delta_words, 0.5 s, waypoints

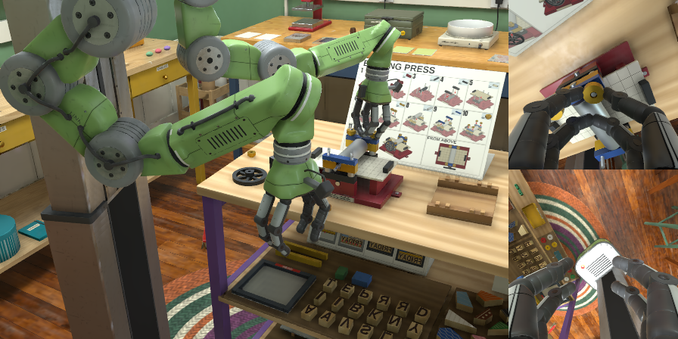R 46 519 809, 0 100 0, -81 0 -59, 48, tips 18 -32 146, 18 32 147, -18 32 146, -18 -32 147. L 286 577 1404, -10 99 -5, 46 0 -89, 18, tips 19 17 146, 18 -17 147, -18 -5 142, -18 5 142. Base. Camera 715, -2 43 90, 100 4 0

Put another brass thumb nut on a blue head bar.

R right 0 open 1t500499500i500500500m500500500r500500500 L left 2 away 9 cw 28 close 15t499479490i499530486m500516492r500484492 B500500500
